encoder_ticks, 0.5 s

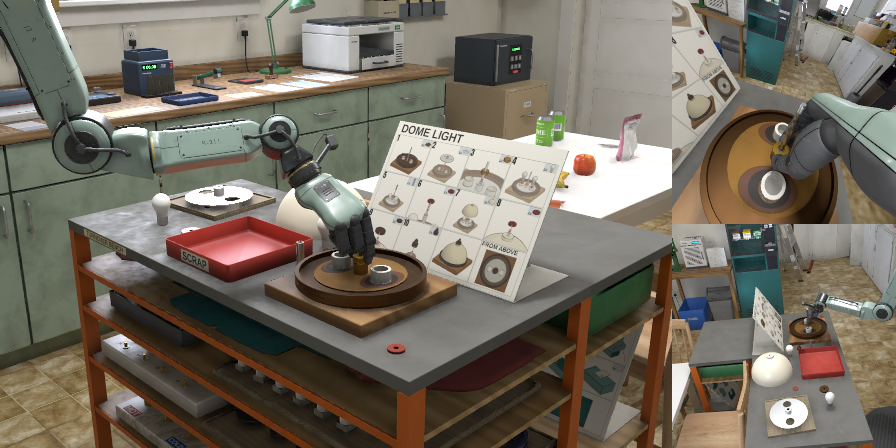R joints 8 10 85 -29 -65 79, 650 -158 88, 32 9 -94, 26 -97 0, 11, tips 20 35 148, 21 76 150, 8 54 76, -13 51 68. Torso joints 836. Base. Camera 147 -1456 606, 32 90 -31, 94 -34 -1
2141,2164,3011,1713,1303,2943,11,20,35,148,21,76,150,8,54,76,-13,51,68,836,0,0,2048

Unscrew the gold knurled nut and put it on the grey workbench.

2258,2141,3039,2020,1436,2448,0,21,58,142,24,55,143,8,54,75,-13,51,67,836,0,0,2048
